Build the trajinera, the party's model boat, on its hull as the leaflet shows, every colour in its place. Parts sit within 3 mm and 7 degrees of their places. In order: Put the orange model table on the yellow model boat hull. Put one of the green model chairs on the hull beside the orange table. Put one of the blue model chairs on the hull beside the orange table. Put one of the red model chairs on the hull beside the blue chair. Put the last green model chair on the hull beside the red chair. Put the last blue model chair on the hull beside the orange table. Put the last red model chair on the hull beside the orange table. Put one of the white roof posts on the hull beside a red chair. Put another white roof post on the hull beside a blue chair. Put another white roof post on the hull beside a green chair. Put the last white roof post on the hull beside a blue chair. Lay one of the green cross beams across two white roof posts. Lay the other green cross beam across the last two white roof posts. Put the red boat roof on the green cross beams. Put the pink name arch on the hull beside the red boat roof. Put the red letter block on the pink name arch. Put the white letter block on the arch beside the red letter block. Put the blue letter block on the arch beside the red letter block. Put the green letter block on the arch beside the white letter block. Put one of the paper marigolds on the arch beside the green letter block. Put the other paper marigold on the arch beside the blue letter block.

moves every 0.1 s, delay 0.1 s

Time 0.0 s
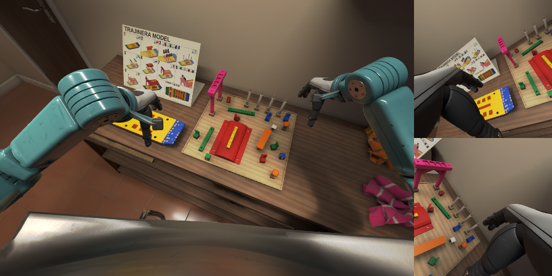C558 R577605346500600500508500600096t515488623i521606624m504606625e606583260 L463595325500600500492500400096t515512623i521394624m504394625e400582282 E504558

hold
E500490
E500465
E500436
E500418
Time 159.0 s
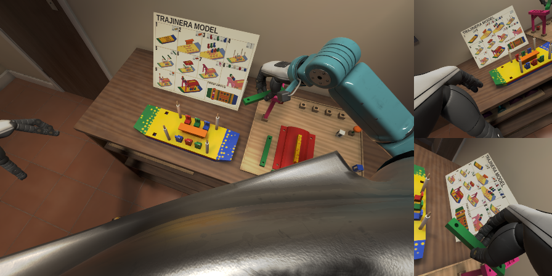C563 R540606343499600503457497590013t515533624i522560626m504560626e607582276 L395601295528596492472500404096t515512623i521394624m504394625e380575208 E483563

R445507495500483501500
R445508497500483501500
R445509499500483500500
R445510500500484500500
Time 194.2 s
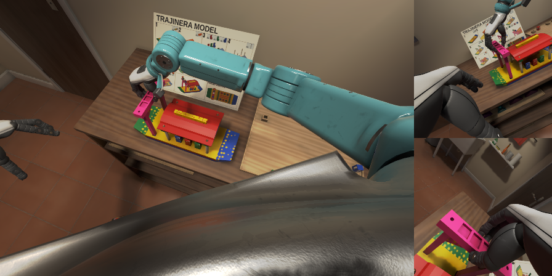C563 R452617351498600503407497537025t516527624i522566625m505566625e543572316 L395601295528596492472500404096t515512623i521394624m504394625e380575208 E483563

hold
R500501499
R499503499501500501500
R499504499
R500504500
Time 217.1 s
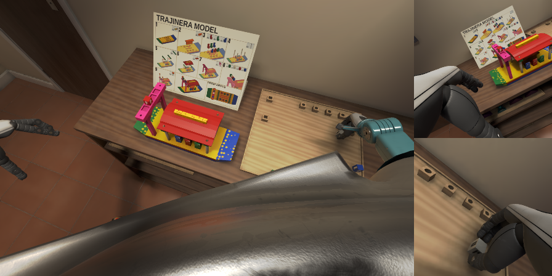C563 R635659339502600503554497584033t515523624i521571625m504571625e609585250 L395601295528596492472500404096t515512623i521394624m504394625e380575208 E483563

hold
Rt500505500i500496500m500495500
hold
Ri500496500
Rt500504500i500496500m500495500
Rt500503500i500496500m500495500
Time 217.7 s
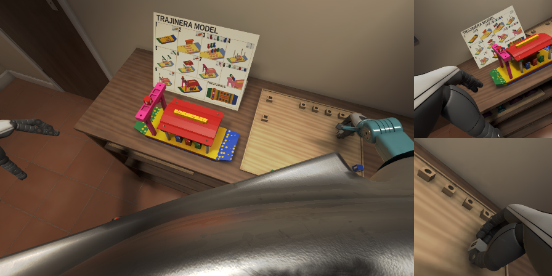C563 R635659339502600503554497584024t515528624i521567625m504566625e609585250 L395601295528596492472500404096t515512623i521394624m504394625e380575208 E483563

Rt500503500i500496500m500495500
Rt500503500i500496500m500495500
Rt500499500i500495500m501500500
Rt500502499i500499499m500499499
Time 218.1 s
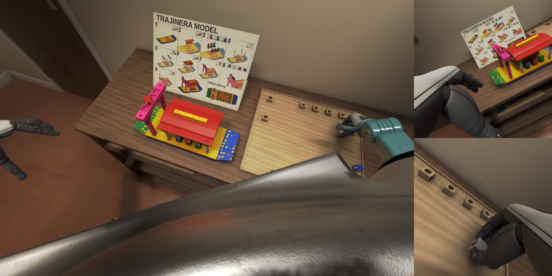C563 R635659339502600503554497584018t515530624i521563625m504562626e609585250 L395601295528596492472500404096t515512623i521394624m504394625e380575208 E483563

Rt501508498i500497499m500498499
Rt501514496i500495498m500496498
Ri500493498
R495494500500499500500m500495499e505495498
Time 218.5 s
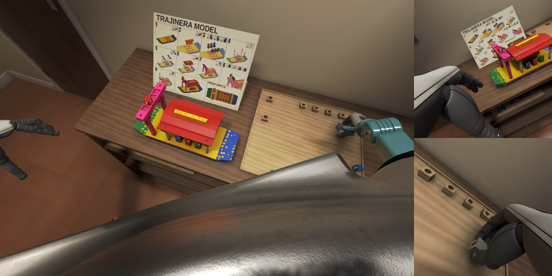C563 R635659339502600503554497584016t515531624i521562625m504562625e609585250 L395601295528596492472500404096t515512623i521394624m504394625e380575208 E483563

R486483501500496500500m500495498e508491493
R472477502500492500500
R457479503500488500500
R448484503500485500500
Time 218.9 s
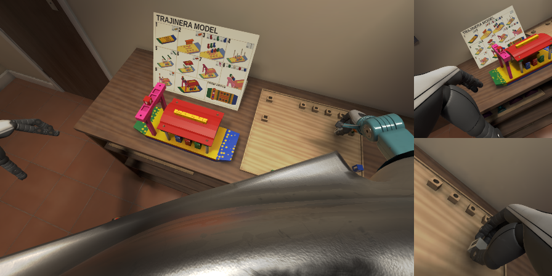C563 R629653339502600503549497587015t515531624i521562625m504561625e611582248 L395601295528596492472500404096t515512623i521394624m504394625e380575208 E483563

R445486504499485501500
R445487504499485501500
R445486505500484500500
R445486504500484500500
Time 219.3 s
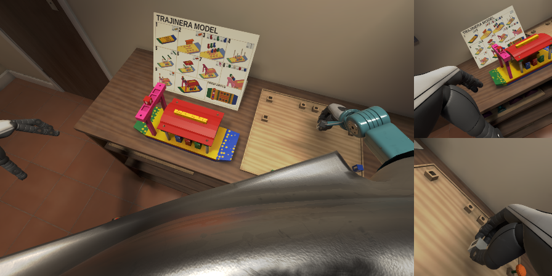C563 R606647341501600503529497596015t515531624i521562625m504561625e611582246 L395601295528596492472500404096t515512623i521394624m504394625e380575208 E483563

R445486504500484501500
R445486504500485501500
R445486504500485501500
R445486504500484500500
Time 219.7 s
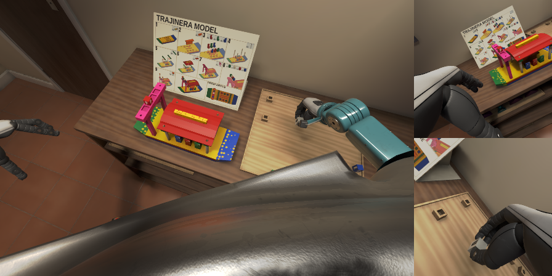C563 R583641343500600503507497600015t515531624i521562625m504561625e610584250 L395601295528596492472500404096t515512623i521394624m504394625e380575208 E483563

R446486504500484500500
R446486505500485501500
R445486505500485501500
R445486504499485500500
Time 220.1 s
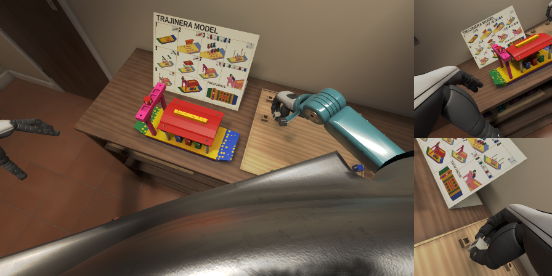C563 R560635345500600503484497599015t515531624i521562625m504561625e606587260 L395601295528596492472500404096t515512623i521394624m504394625e380575208 E483563

R445486504499484500500
R445486504500484501500
R445486504500485501500
R445486504500485501500
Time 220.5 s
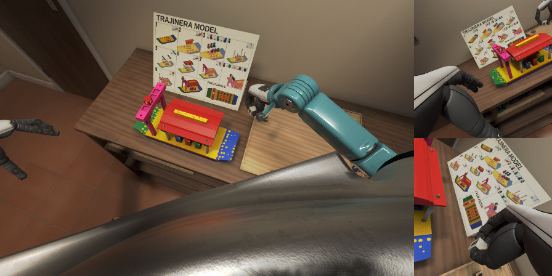C563 R537629347499600503462497593015t515531624i521562625m504561625e598591272 L395601295528596492472500404096t515512623i521394624m504394625e380575208 E483563

R445486504500484501500
R445486504500484500500
R445486504500485500500
R445486504500485501500
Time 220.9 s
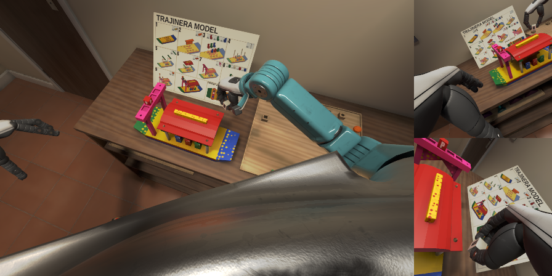C563 R514623349499600502442497582015t515531624i521562625m504561625e584594285 L395601295528596492472500404096t515512623i521394624m504394625e380575208 E483563

R445486504500485501500
R445486504500485500500
R445486504500484500500
R445485504500484501500
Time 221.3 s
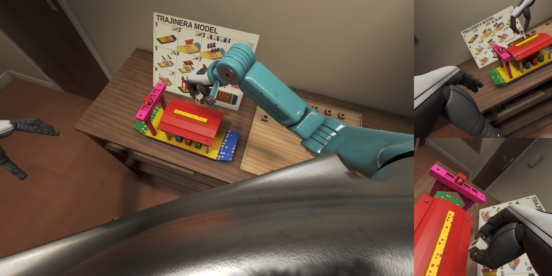C563 R490617351498600502426498567015t515531624i521562625m504561625e567592297 L395601295528596492472500404096t515512623i521394624m504394625e380575208 E483563

R445485504500485501500
R445486504500485501500e462474525
R446488504500485501500e462470523
R456495504501488500500e465477513
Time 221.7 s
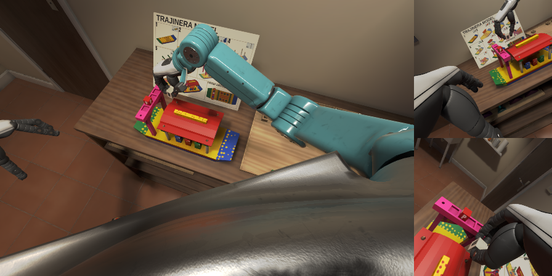C563 R467612353498600501412498548015t515531624i521562625m504561625e550584308 L395601295528596492472500404096t515512623i521394624m504394625e380575208 E483563

R471508502500492500500
R485514501500496501500
hold
hold
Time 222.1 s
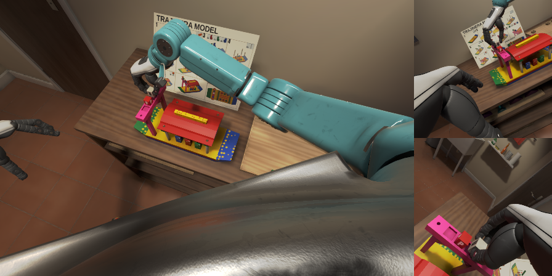C563 R454613354498600501407498536015t515531624i521562625m504561625e538578311 L395602295528596492472500404096t515512623i521394624m504394625e380575208 E483563

R500500500t500511497i499492497
hold
R500500500500499500500
R500501500500498501500
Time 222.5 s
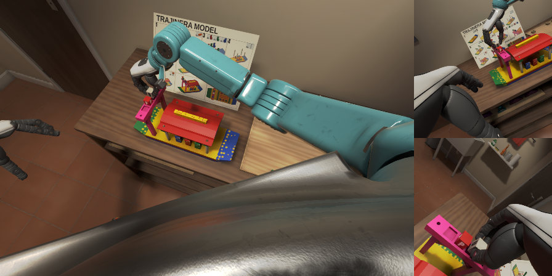C563 R453614354497600501407497536015t515531624i521561625m504561625e538578310 L395601295528596492472500404096t515512623i521394624m504394625e380575208 E483563

R500501501501496501500
R500502500501496501500
R500502500500497501500
R500504500
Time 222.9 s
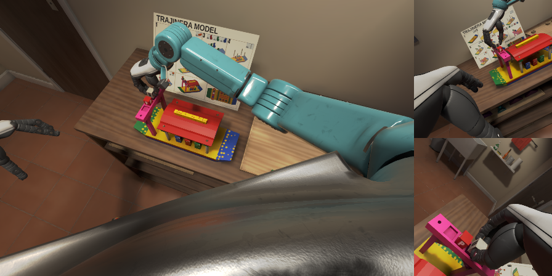C563 R453614354496600502405496532015t515531624i521561625m504561625e539578311 L395601295528596492472500404096t515512623i521394624m504394625e380575208 E483563

R500504500
R500504500
R500505500
R500505500
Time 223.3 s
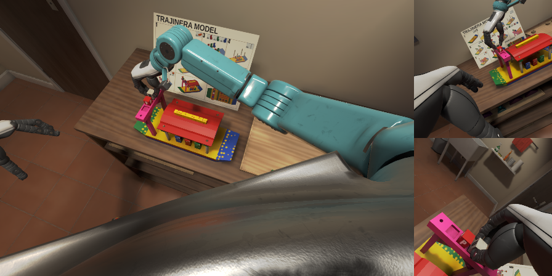C563 R453616354495600501405495531015t515531624i521561625m504561625e539578310 L395601295528596492472500404096t515512623i521394624m504394625e380575208 E483563

R500505500
hold
hold
Rt500509498i500495499m500497499
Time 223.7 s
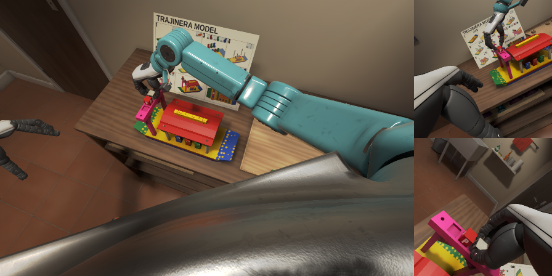C563 R453617354495600501405495531015t515531624i521561625m504561625e538579310 L395601295528596492472500404096t515512623i521394624m504394625e380575208 E483563

R500501500t500503500i500498500m500499500
Rt500499500i500501500m500501500
Rt500499500m500501500
Rt500498500i500502500m500502500
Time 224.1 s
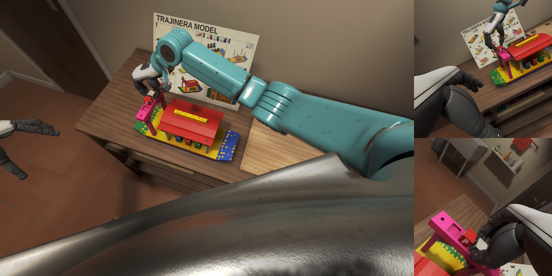C563 R453617354495600501405495531018t515530624i521563625m504562625e538579310 L395601295528596492472500404096t515512623i521394624m504394625e380575208 E483563

Rt500498500i500503500m500503500
Rt500494500i500506500m500507500
Ri500506500m500507500
hold
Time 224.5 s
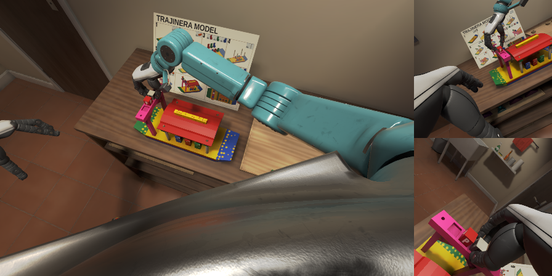C563 R453618354495600501405495531026t515526624i521567625m504567625e539579310 L395601295528596492472500404096t515512623i521394624m504394625e380575208 E483563

hold
Ri500501500
R500499500
R500497500
R500486500
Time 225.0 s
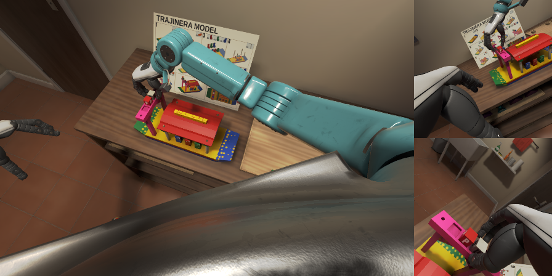C563 R453617354495600501405495531032t515523624i521570625m504570625e539579310 L395601295528596492472500404096t515512623i521394624m504394625e380575208 E483563

R502472500
R508459501500502500500
R517454501500504500500
R532460502500507500500
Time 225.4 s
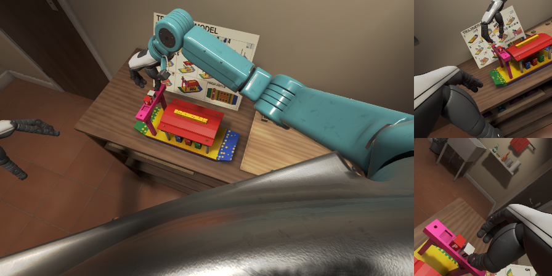C563 R455604354495600502406495533032t515523624i521570625m504570625e540576312 L395601295528596492472500404096t515512623i521394624m504394625e380575208 E483563

R545470502500510500500e538498509
R554483502499512499500
R557491502499512499500
R558495501499512500500
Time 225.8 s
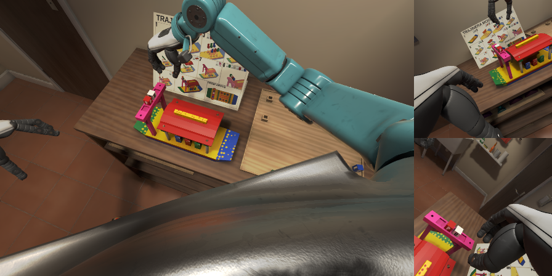C563 R474593355496600502412495546033t515523624i521570625m504570625e554575315 L395601295529596492472500404096t515512623i521394624m504394625e380575208 E483563

R558496499499513500500
R558496498500513499500
R558496497500513499500
R558497496499513499500
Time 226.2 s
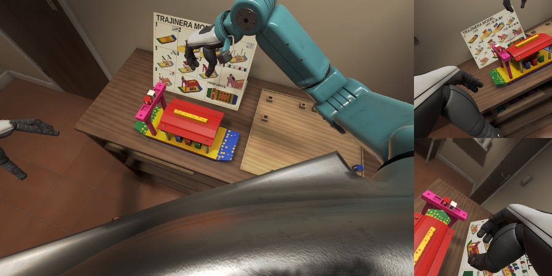C563 R499591354496600503422495562033t515523624i521570625m504571625e574578310 L395601295529596492472500404096t515512623i521394624m504394625e380575208 E483563

R557498494499512499500
R557499493499512499500
R557499492500512500500
R557500490500513500500
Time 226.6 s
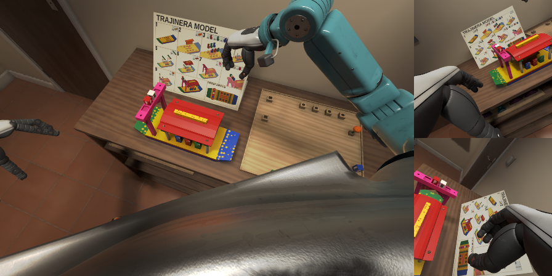C563 R523590351497600503434496575033t515523624i521570625m504571625e594576301 L395601295529596492472500404096t515512623i521394624m504394625e380575208 E483563

R557501488499513500500
R556501487499512499500e544477459
R555501486499511499500e537481455
R554502485500511499500e524495451
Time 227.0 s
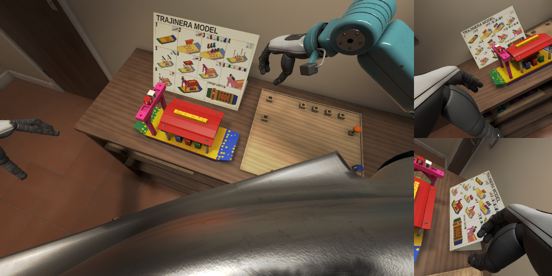C563 R547590346497600504449496586033t515523624i521570625m504571625e614569285 L395601295529596492472500404096t515512623i521394624m504394625e380575208 E483563

R555504483500512499500e512510447
R556505481499512499500
R555506480499512500500
R555506479499512499500
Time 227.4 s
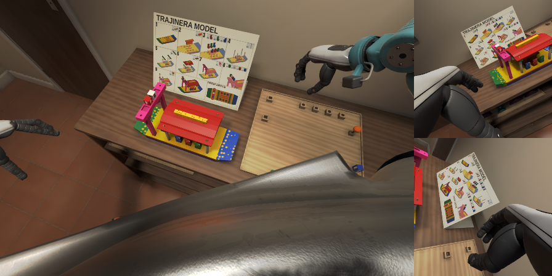C563 R569591338498600504463496593033t515523624i521570625m504571625e620570263 L395601295529595492472500404096t515512623i521394624m504394625e380575208 E483563

R555507477499512499500
R554508475499512499500
R553509474499511499500
R552510473499511499500
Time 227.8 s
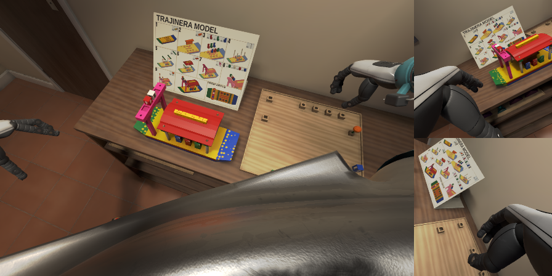C563 R592594329499600504479496598033t515523624i521570625m504571625e616576243 L395601295529596492472500404096t515512623i521394624m504394625e380575208 E483563

R551511473499511500500
R549514473500510500500
R547518473500509500500
R544525475499509499500
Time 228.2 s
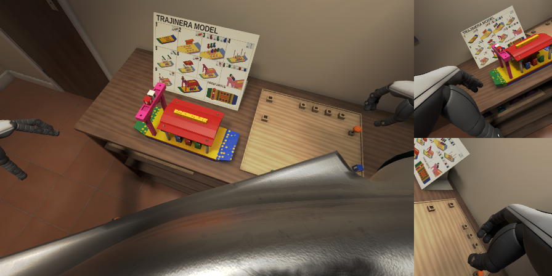C563 R613599317499600504494496600033t515523624i521570625m504571625e609578227 L395601295529596492472500404096t515512623i521394624m504394625e380575208 E483563

R540530478499509499500
R535535481500508499500
R530539483500506500500
R524543486500505500500
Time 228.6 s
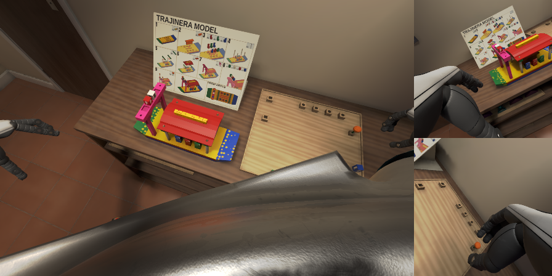C563 R629612308500600503506497600033t515523624i521570625m504571625e602580219 L395601295528596492472500404096t515512623i521394624m504394625e380575208 E483563

R520546489500504500500
R515547491500504499500
R512547493
R508548495499502499500
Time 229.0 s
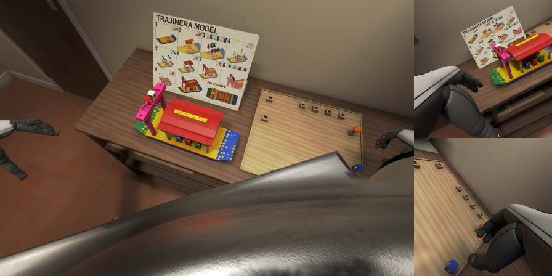C563 R637631303500600503512497599033t515523624i521570625m504571625e597584219 L395601295528596492472500404096t515512623i521394624m504394625e380575208 E483563

R505546498
R502540499
R501531499
R500517499
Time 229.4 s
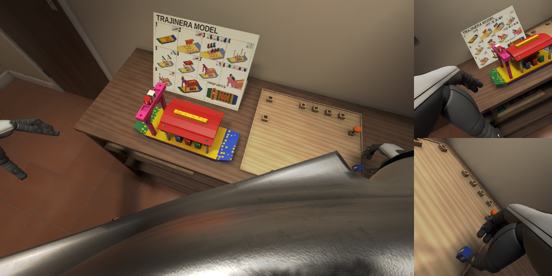C563 R639649302500600503513497599033t515523624i521570625m504571625e594588222 L395601295528596492472500404096t515512623i521394624m504394625e380575208 E483563

hold
R500500501
hold
hold
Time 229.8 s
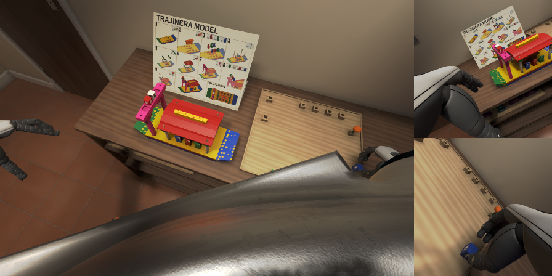C563 R639652302501600503513497599033t515523624i521570625m504571625e593590224 L395601295528596492472500404096t515512623i521394624m504394625e380575208 E483563

hold
R500506500
R500513500
R500516500
R500514500
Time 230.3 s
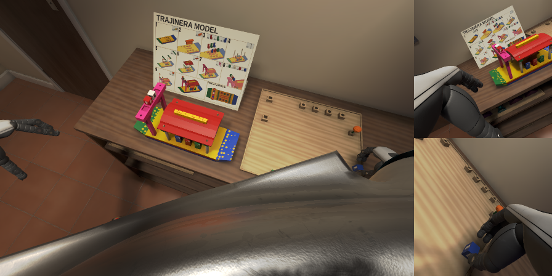C563 R639655302501600503513497599033t515523624i521570625m504571625e593590225 L395601295528596492472500404096t515512623i521394624m504394625e380575208 E483563

R500509500
hold
hold
hold
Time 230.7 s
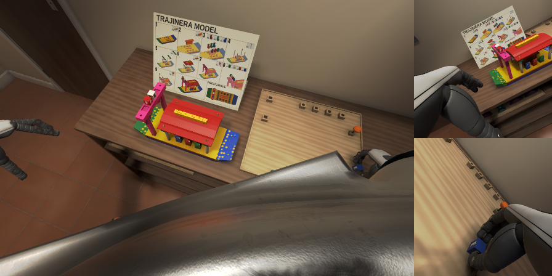C563 R639659302501600503513497599033t515523624i521570625m504571625e592591226 L395601295528596492472500404096t515512623i521394624m504394625e380575208 E483563

Rt501505500i500496500m500495500
hold
Ri500496500m500495500
Rt500504500i500496500m500495500
Rt500504500i500496500m500495500
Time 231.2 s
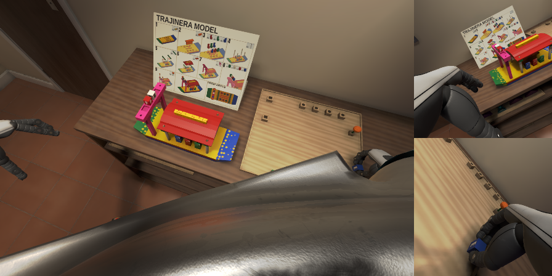C563 R639659302501600503513497599023t515528624i521566625m504565625e592591226 L395601295528596492472500404096t515512623i521394624m504394625e380575208 E483563

Ri500496500m500495500
Rt500504500i500496500m500495500
Rt499500500i500501500m500499500
Rt500506498i500498499m500499499
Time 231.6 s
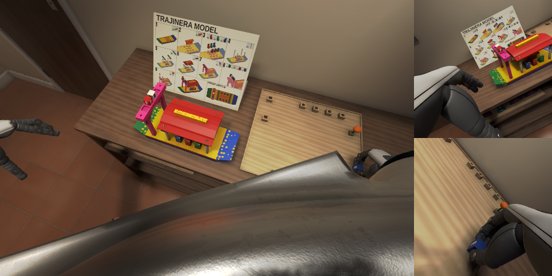C563 R639659302501600503513497599017t515530625i521563625m504561626e592591226 L395601295528596492472500404096t515512623i521394624m504394625e380575208 E483563

Rt501511497i500495498m500497498
Rt501513496i500492498m501496498
hold
R495493501500499500500m501495498
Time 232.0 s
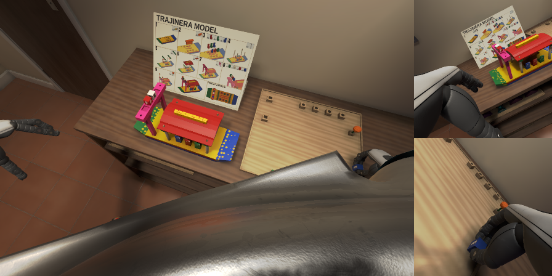C563 R639659302501600503513497599016t516532624i521562625m504562625e592591226 L395601295528596492472500404096t515512623i521394624m504394625e380575208 E483563

R486482503500495500500
R472476505500490500500e495497488
R457479508500486501500
R447483511500483501500
